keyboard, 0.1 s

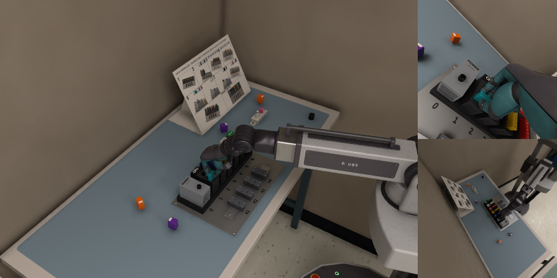R 25 1029 1017, 3 100 3, -87 1 49, 7, tips 15 36 122, 24 59 122, 6 57 123, -8 30 72, -17 31 64. Base. Camera 1142, 1 65 76, 100 -1 0

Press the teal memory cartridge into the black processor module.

> d1 f3 x7 ring 0 -1 -2 little 0 0 -1
